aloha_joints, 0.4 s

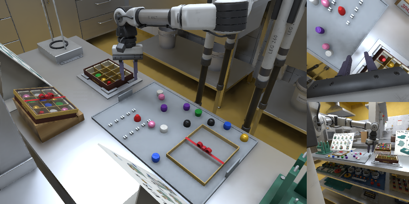R joints -26 102 98 113 92 87 49, 673 -190 83, 17 17 -97, 71 -71 0, 38. Torso joints 616. Camera 1209 397 604, -59 -50 -63, -66 75 1
[-0.450, 1.789, 1.707, 1.970, 1.599, 1.522, 0.847, 0.35, 0.616]

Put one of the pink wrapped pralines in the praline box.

[-0.484, 1.891, 1.826, 2.188, 1.738, 1.617, 0.589, 0.35, 0.615]
